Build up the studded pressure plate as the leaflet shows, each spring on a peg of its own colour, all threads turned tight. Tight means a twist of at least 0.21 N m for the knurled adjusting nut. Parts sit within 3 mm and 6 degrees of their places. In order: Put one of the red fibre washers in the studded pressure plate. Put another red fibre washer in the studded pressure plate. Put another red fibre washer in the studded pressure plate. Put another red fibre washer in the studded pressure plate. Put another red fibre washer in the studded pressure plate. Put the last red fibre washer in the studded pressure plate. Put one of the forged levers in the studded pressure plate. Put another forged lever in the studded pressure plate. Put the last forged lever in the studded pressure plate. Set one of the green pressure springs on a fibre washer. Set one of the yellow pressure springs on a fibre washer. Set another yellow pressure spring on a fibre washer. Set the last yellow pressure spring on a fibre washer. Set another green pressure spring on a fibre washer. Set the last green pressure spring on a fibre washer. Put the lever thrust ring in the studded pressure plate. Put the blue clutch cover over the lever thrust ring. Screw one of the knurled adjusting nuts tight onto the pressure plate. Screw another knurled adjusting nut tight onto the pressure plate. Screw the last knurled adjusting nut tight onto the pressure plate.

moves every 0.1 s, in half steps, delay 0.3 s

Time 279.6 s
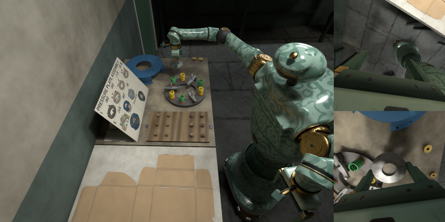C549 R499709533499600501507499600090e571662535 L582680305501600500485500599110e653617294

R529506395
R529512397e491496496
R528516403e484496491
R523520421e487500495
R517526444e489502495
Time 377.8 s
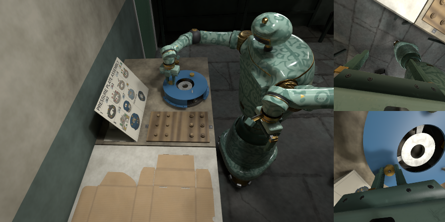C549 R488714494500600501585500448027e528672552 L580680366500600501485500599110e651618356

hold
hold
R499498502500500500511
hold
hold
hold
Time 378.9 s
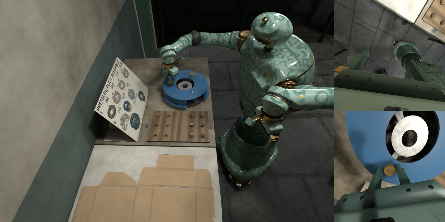C549 R488714494500600501570500429038e528672552 L580680366500600501485500599110e651618355

R500500500500384500500
R500500500500384500500
R502498501500384500500
R503498499500384500500
R501498498500384500500
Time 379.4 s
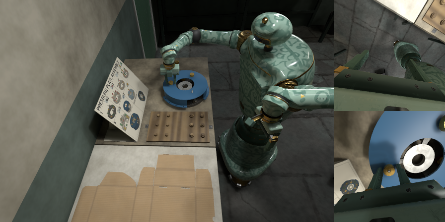C549 R488714494500600501599500516038e529666553 L580680366500600501485500599110e651618355

R500498500500384500500
R502498501501384498500
R502498501501384498500
R500498500500384500500
R500500500500384500500
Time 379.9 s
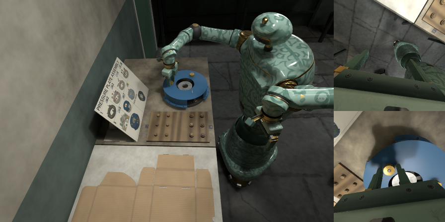C549 R488714494500600501529499596038e529661553 L580680366500600501485500599110e651618355

R502500501498384499500
R502500501499384497500
R500498500500384500500
R500498500500382500500
R502498501500384500500
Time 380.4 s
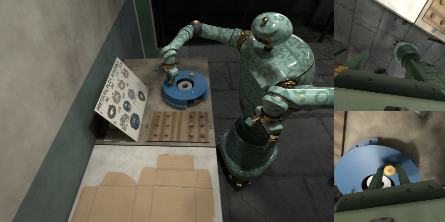C549 R488714494500600500427500569038e530656553 L580680366500600501485500599110e651618355

R502500501501384498500
R500500500501384498500
R500498500498384499500
R502498501498384499500
R502498501500386500500
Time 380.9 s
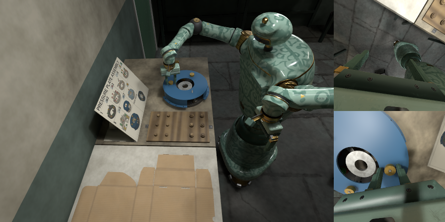C549 R488714494500600501406500465038e530652552 L580680366500600500485500599110e651618356

R501500498500398500500
R501500498501420498500
R500498500501454498500
R502498501500484500500
hold
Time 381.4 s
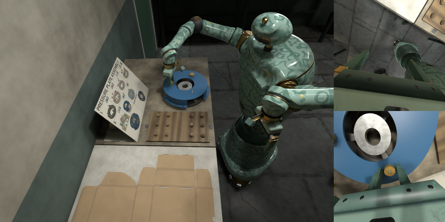C549 R488714494500600501482500402038e530650551 L580680366500600501485500599110e651618355

hold
R500498500500502500462
hold
R500500500500500500500
hold
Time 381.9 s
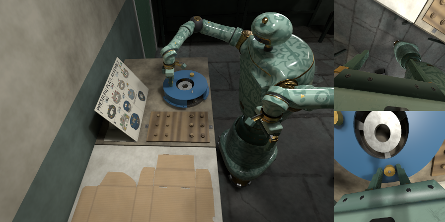C549 R488714494500600501495501400038e531650551 L580680366500600501485500599110e651618356

R502500501500504500500
R502500501500528500500
R500500500500558500500
R500500500500586500500e498514504
R502500501499604502500
